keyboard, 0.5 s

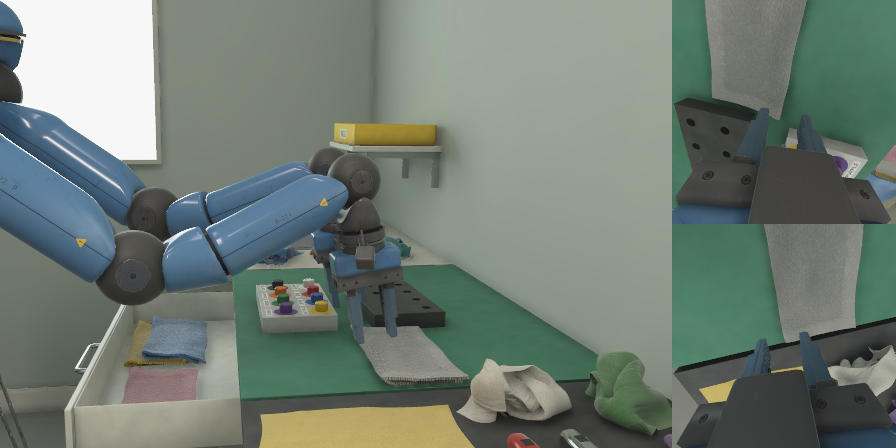R 60 303 948, 15 99 3, 97 -16 18, 38. L 25 303 1133, 16 99 3, -97 16 -19, 38. Base. Camera 1181, 0 15 99, 100 -1 0

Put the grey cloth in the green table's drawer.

R> d9 f35 w3 k1 j3 L> d14 f34 w4 k1 j3
